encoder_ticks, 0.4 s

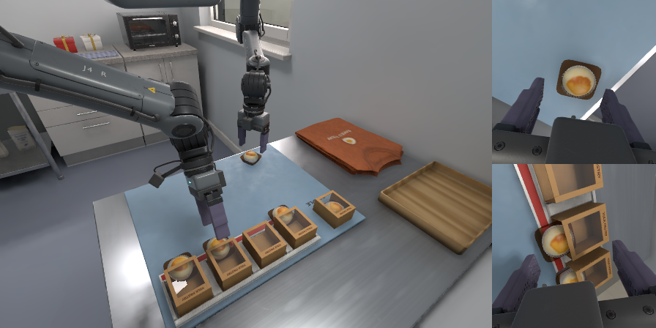R joints 64 22 -115 102 -50 -61 73, 405 -78 107, 51 -3 -86, 86 -4 51, 94. L joints -44 21 -16 127 -15 -78 -23, 141 193 87, 0 0 -100, -90 -44 0, 74. Torso joints 603. Base. Camera 735 -206 532, -68 43 -59, 52 85 1
2776,2294,740,3209,1476,1359,2882,94,1543,2287,1862,3492,1880,1159,1783,74,603,0,0,2048

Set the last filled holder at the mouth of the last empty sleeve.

2804,2290,687,3227,1553,1344,2836,94,1530,2312,1854,3500,1877,1170,1780,74,602,0,0,2048
